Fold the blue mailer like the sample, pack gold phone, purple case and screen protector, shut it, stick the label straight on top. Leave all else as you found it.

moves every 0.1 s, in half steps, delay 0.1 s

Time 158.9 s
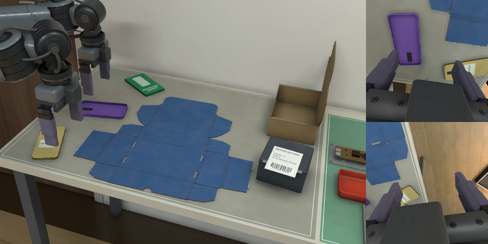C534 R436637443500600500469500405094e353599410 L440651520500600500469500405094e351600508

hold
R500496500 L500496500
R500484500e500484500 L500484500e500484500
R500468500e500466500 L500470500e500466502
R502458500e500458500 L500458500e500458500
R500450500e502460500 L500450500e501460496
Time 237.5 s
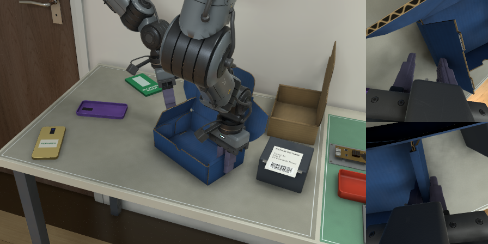C534 R532678462500600500568500427013e506564399 L495661506518597486519482403040e419551536

L509508475504468513500
L509508475504468511500
L506510477506468511500
L508512477506468511500
L508514481506468511500
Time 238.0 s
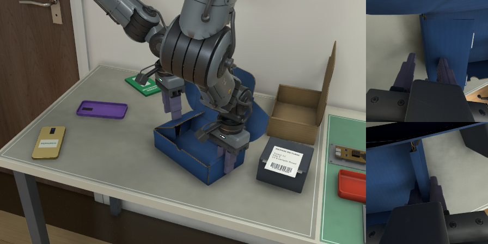C534 R533678462500600500568500427013e506564399 L497663500509599495550491414039e423555524

L503516484506470513500
L500520490504476513500
L498530500502486509500
L494538511
L493540515
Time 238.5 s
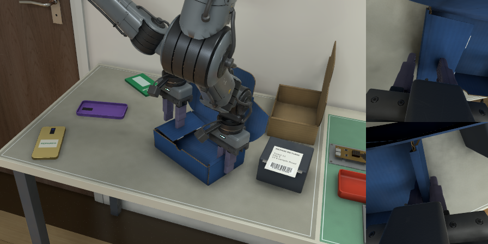C534 R533678462500600500568500427013e506564399 L497668498500600499568500427040e428559517

L491538517
L493534515
L494536513
L494526511
L494512509e504502509
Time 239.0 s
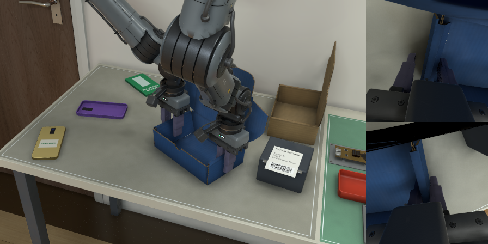C534 R532678462500600500568500426013e506564399 L496678501500600500568500426040e432560517

hold
L495502505
hold
L495502503502500500469
hold
hold
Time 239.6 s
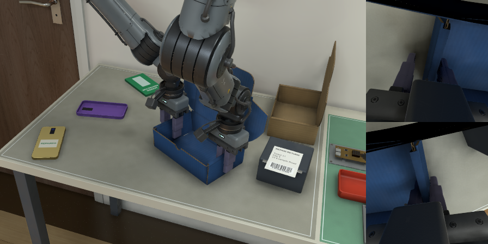C534 R532678462500600500568500426013e506564399 L496678502501600500568499426040e432561518

hold
hold
hold
hold
hold
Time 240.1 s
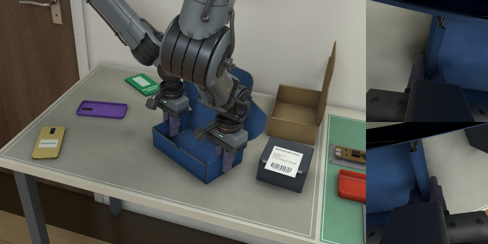C534 R531678463500600500568500427013e506564399 L496678501501600500568500426013e432561518

L497500504
L503500496
L505502495
L503500496
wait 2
L500502500505500505500
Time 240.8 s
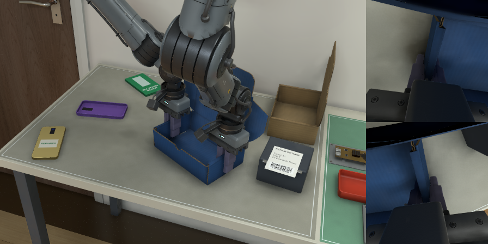C534 R532678462500600500568500427013e506564399 L496678501500600500568500426013e433561517

L497504504512500512500
L495506505519500520500
L492508509526500525500
L492510509524500525500
L492510509522500522523
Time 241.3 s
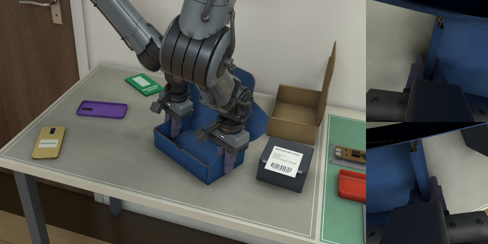C534 R532678462500600500568500426013e506564399 L496679501490599512567516427017e440563517

hold
L491510506514498515500
hold
hold
hold
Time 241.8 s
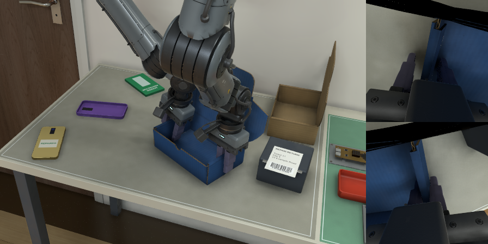C534 R532678462500600500568500427013e506564399 L495680502483597519566525429040e445565517

hold
hold
hold
L502496498493500493500
L505490495484500485500
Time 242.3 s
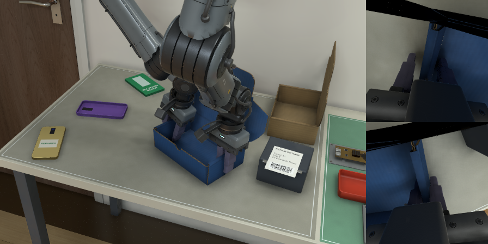C534 R532678462500600500568500427013e506564399 L496680502482597519565526429040e444565517

L503478494482500485500
L507462497484500485500
R500504500495500495500 L508442499488500490500
R502506498488500490500 L506430501493500495500
R505508495479500482500 L499448506
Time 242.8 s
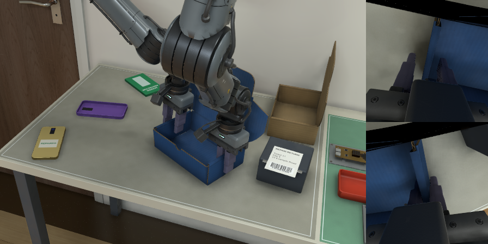C534 R532678462502600498568497427013e508565400 L497669501494600506568508427040e430559519

R506510491474500477500 L492476511
R506512489474502477500 L485492516500500500500
R506512489475502479524 L480498519
R506512489 L485504516
L495512507
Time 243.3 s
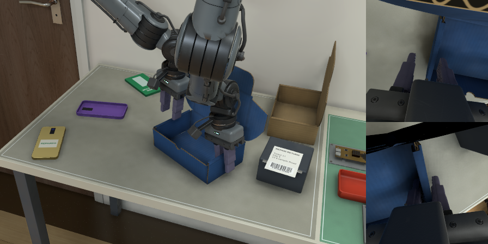C534 R533678462514598486567481428019e511566406 L494663505495600505568507427040e425557521

L498520500
R500502500490500490500 L500520500
L495524503
L495528505
hold
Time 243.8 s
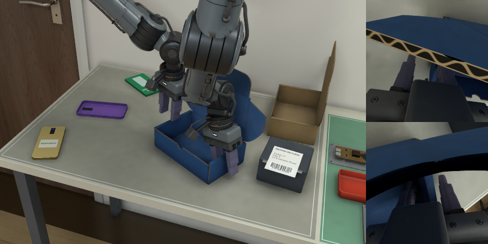C534 R533680461518596480565473429041e513566411 L494666505496600504568505426039e425557520

R500498498502500500500
R498496502509500508500
R497490504516500515500
R497476506518500515500
R497460506516500513500
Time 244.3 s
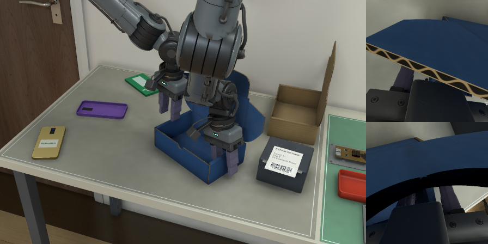C534 R533678462511599488567483427041e510565403 L494666505497600503568504426039e425557519

R501440504510500510500
R504430501505500507500
R507448497
R510474492
R517490483
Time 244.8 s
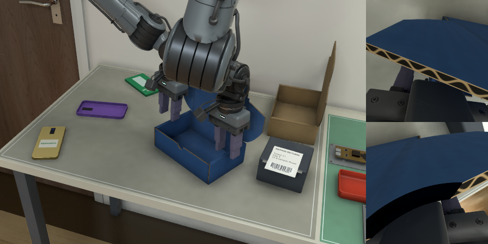C534 R533664463505600495568493427041e507564392 L494666505497600503568504426039e425557519

R520498477
R513506484
R505512493
R503516496
R503520496
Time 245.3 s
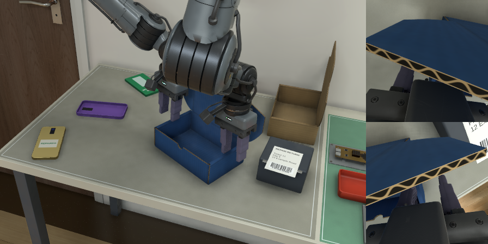C534 R536665459504600494568493427041e507563391 L494666505497600503568504426039e425557519

R505522497
R505526495
hold
hold
R505510493 L495510505
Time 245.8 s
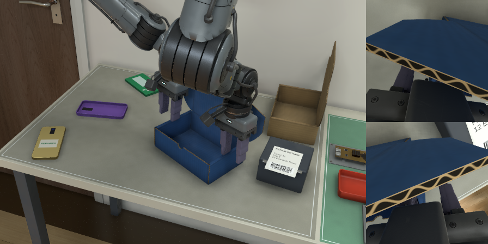C534 R536666459503600496568495427040e506563392 L494666505497600503568504426039e425557519

R507492493497500495484 L493494505505500505540
R507472493498490498500 L487476502504506503540e491490527
R505454497502478500500 L482462499502514500540
R505458495504472503500 L464474496502522502540
R508466491504466503500 L453494489500532502540
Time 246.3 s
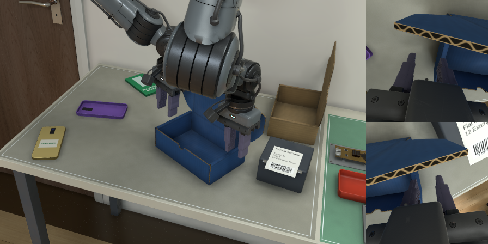C534 R538660458504600497574495432024e508562387 L491661506496600505564506423040e422555524

R510470492506464503500 L447502488498536502540
R509470494505464505500 L447502490498536500530
R507470495505464505500 L445502490498536500500
R509470496506466503500 L447502490498536502500
R507472493506466503500 L449502491500536502500
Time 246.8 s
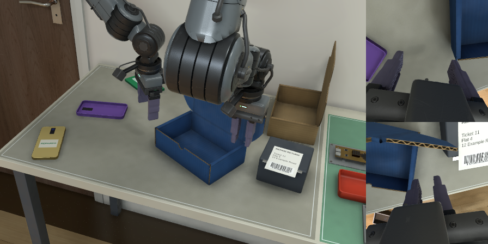C534 R540649456500600503593501464024e507559377 L475660503497600505532506405080e416548537

R509472494505464505500 L447504490500536500500
R509472496505464505500 L447504490498536500500
R511472498506466503500 L449502491498534502500
R512474500504466501500 L449502491498534502500
R516478503504464501500 L449504491498536500500
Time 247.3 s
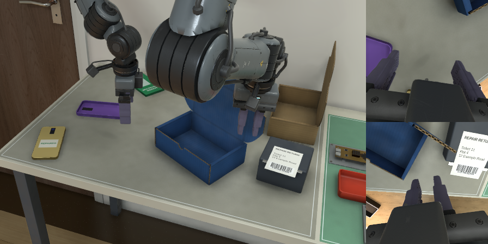C534 R543641455495600507600505498024e502558377 L461660500498600505497505400094e415544545

R517480507504464501500 L451506491500536500500
R517480509504466501500 L453508491500534500500
R520482512504466501500 L453508489498536500500
R519484516504464499500 L453508491498536502500
R521486518504464499500 L455510492500536502500
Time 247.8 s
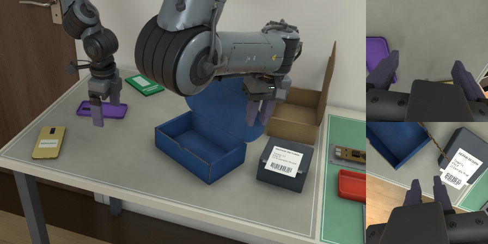C534 R548635457492599509595505532024e499560386 L447662497499600504463503407094e415543548

R521488516504464499500 L457512490500536500500
R518494522505464497500 L457512492498534500500
R518498526505466495500 L457514492498534502500
R515502527505472495500 L457514492498536502500e509506504
R510506524505478497500 L457512490498536500500
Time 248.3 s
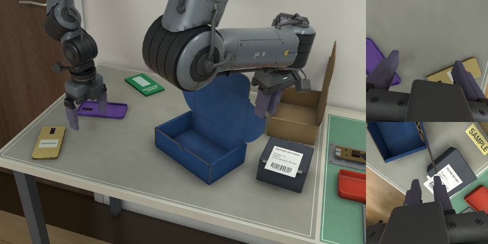C534 R553633463492599511578500562024e504563393 L435665495500600503434502425094e416544549

R506506513502486498500 L457512492500536500500
R501502504 L457512490500536502500
L457514490498536502500
L457514492498536500500
L456512494498534500500
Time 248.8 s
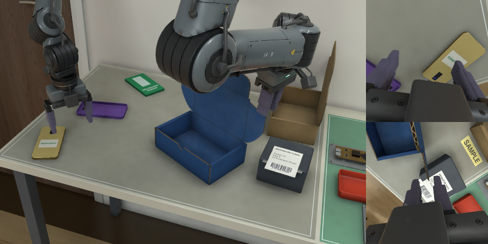C534 R554634466492599511573498569024e506563393 L423669492500600501412501453094e417545547

L457512490498534502500
L457512492500536502500
L459512492500536500500
L465510494498530500500
L472508495498522500500
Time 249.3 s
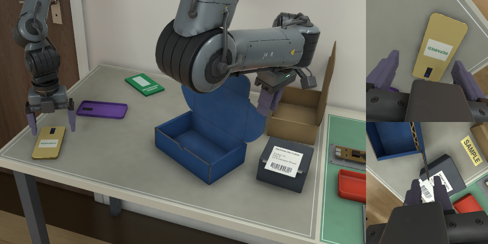C534 R554634466492599512573498569024e506563393 L411672490500600500401500486094e418548543

L486504497500512500500
hold
L500500500
hold
hold
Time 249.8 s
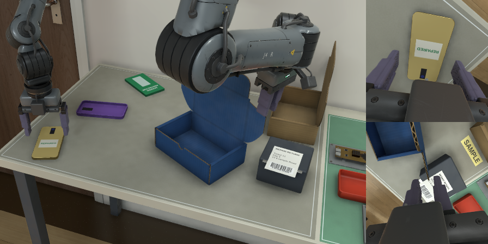C534 R554634466492599512573498569024e506563393 L408673490500600500400500493094e418548542

hold
hold
R500500502
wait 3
L502512500
L502522500500500502500
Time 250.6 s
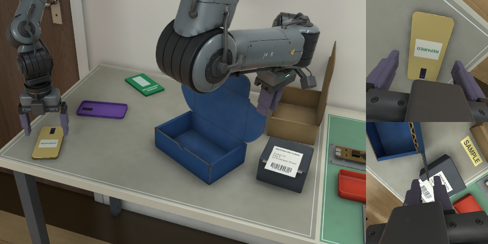C534 R554634466492599512573498569024e506563393 L408673490500600500400500493094e419549541

L502530498
L502532500
L500528500
L500520502
L500510500
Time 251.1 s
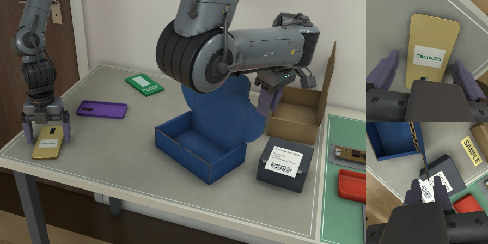C534 R554634466492599511573498569024e506563393 L408681490500600500400500493094e421552536

L500504500
hold
L500500500500500500497
hold
hold
hold
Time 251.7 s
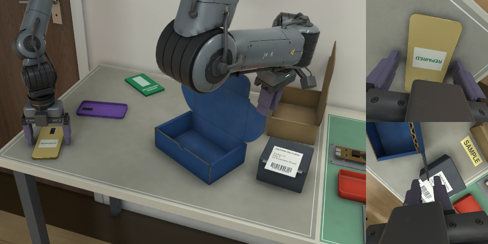C534 R554634466492599512573498569024e506563393 L408682490500600500400500493093e421552536

L500500500500500500497
hold
L500500500500500500497
hold
L500500500500500500497
